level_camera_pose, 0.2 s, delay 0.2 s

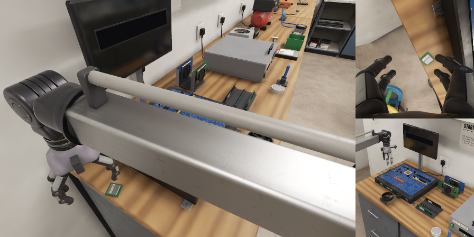R -216 411 244, -1 100 0, 82 1 57, 91, tips 19 -56 146, 18 51 146, -18 52 147, -18 -53 147. Camera 476, 0 65 76, 100 1 0
R446603311499600500582501557091t500500500i500500500m500500500r500500500

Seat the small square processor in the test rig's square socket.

R451603313499600500583501556059t500513499i500478485m500479485r500520486
